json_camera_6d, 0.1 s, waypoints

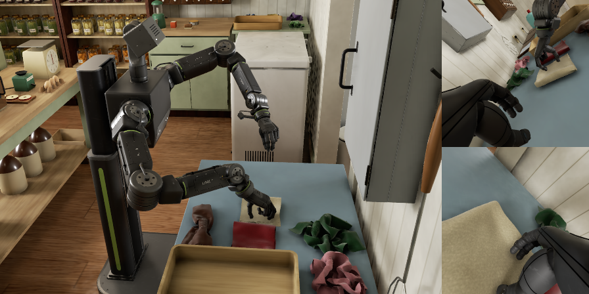R 135 235 1463, 3 88 47, 100 -1 -5, 46, tips 12 10 104, 20 69 105, 5 68 105, -8 34 56, -18 33 49. L 184 2 1678, 13 97 19, -30 -14 94, 25, tips 13 -21 104, 20 -58 105, 5 -58 105, -9 -34 55, -18 -33 50. Base. Camera 1675, -3 -88 -47
{"right": {"position": [0.135, 0.235, 1.463], "rotation": [0.039, -0.472, 0.881, 0.999, -0.005, -0.047], "gripper": 0.046, "thumb": [0.012, 0.010, 0.104], "index": [0.020, 0.069, 0.105], "middle": [0.005, 0.068, 0.105], "ring": [-0.008, 0.034, 0.056], "little": [-0.018, 0.033, 0.049]}, "left": {"position": [0.184, 0.002, 1.678], "rotation": [-0.946, 0.179, -0.272, -0.298, -0.141, 0.944], "gripper": 0.025, "thumb": [0.013, -0.021, 0.104], "index": [0.020, -0.058, 0.105], "middle": [0.005, -0.058, 0.105], "ring": [-0.009, -0.034, 0.055], "little": [-0.018, -0.033, 0.050]}, "base": [0.000, 0.000, 0.000]}

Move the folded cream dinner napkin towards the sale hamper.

{"right": {"position": [0.136, 0.222, 1.454], "rotation": [0.040, -0.472, 0.880, 0.999, -0.002, -0.046], "gripper": 0.044, "thumb": [0.013, 0.010, 0.105], "index": [0.020, 0.068, 0.105], "middle": [0.005, 0.067, 0.105], "ring": [-0.008, 0.034, 0.055], "little": [-0.018, 0.033, 0.050]}, "left": {"position": [0.184, 0.003, 1.678], "rotation": [-0.947, 0.177, -0.269, -0.296, -0.149, 0.943], "gripper": 0.025, "thumb": [0.013, -0.020, 0.104], "index": [0.020, -0.058, 0.105], "middle": [0.005, -0.059, 0.105], "ring": [-0.009, -0.034, 0.054], "little": [-0.018, -0.033, 0.049]}, "base": [0.001, 0.000, 0.000]}
